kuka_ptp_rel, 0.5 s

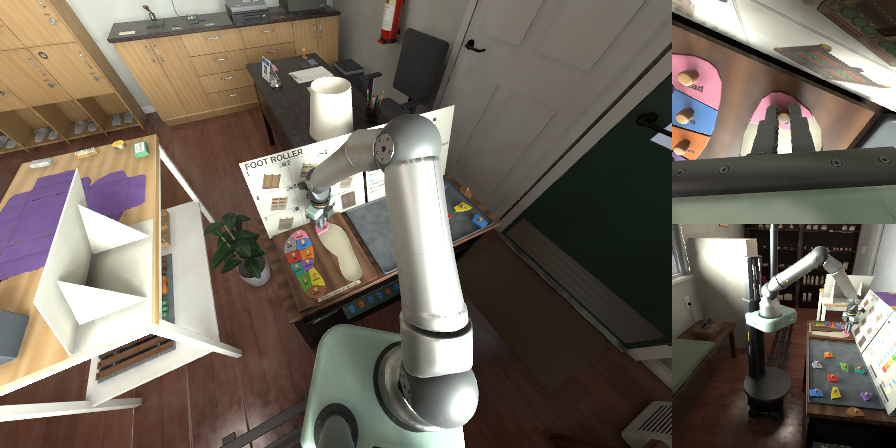R joints -17 47 22 98 -24 40 -11, 493 301 42, 0 1 -100, 89 -45 -1, 11. Torso joints 493. Base. Head 10 54. Camera 5 162 734, 58 10 -81, 17 -99 0

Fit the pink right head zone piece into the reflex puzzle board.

PTP_REL {A1 -0.13, A2 0.21, A3 -0.10, A4 -0.28, A5 -0.07, A6 0.12, A7 0.08}
GRIP(26.4)
